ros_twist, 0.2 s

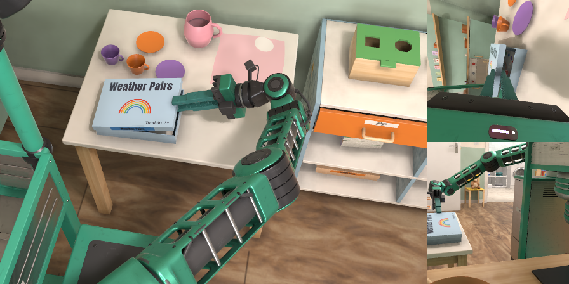R 251 650 78, -93 -4 -37, 37 2 -93, 18. Camera 454 -196 1287, -7 52 -85, 99 16 2

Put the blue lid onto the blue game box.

twist: {linear: {x: 0.012, y: -0.002, z: -0.042}, angular: {x: -0.03, y: -0.03, z: 0.00}}
gripper: {position: 0.016}
